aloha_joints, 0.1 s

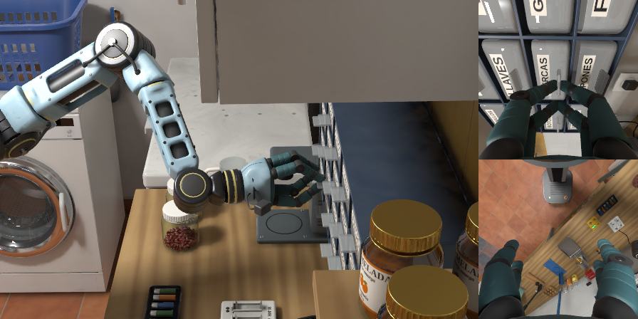R joints 164 -4 -128 56 -11 111 138, 347 6 218, 0 0 -100, 0 100 0, 112, tips 19 -66 131, 19 66 131, -19 66 131, -19 -66 131. L joints -37 135 8 103 -155 79 -50, 574 552 11, 55 83 0, 0 0 -100, 0, tips 18 8 130, 19 -7 130, -19 -5 130, -19 5 130. Torso joints 851. Camera 1312 -329 716, -63 59 -50, 70 72 -2
[-0.646, 2.358, 0.145, 1.789, -2.704, 1.371, -0.878, 0.00, 0.018, 0.008, 0.130, 0.019, -0.007, 0.130, -0.019, -0.005, 0.130, -0.019, 0.005, 0.130, 2.869, -0.072, -2.230, 0.975, -0.184, 1.936, 2.406, 1.00, 0.019, -0.066, 0.131, 0.019, 0.066, 0.131, -0.019, 0.066, 0.131, -0.019, -0.066, 0.131, 0.851]

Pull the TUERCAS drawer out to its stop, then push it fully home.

[-0.655, 2.362, 0.152, 1.778, -2.698, 1.370, -0.878, 0.00, 0.018, 0.005, 0.129, 0.019, -0.002, 0.128, -0.019, -0.001, 0.128, -0.019, 0.001, 0.128, 2.862, -0.077, -2.231, 0.966, -0.185, 1.937, 2.405, 1.00, 0.019, -0.066, 0.131, 0.019, 0.066, 0.131, -0.019, 0.066, 0.131, -0.019, -0.066, 0.131, 0.851]
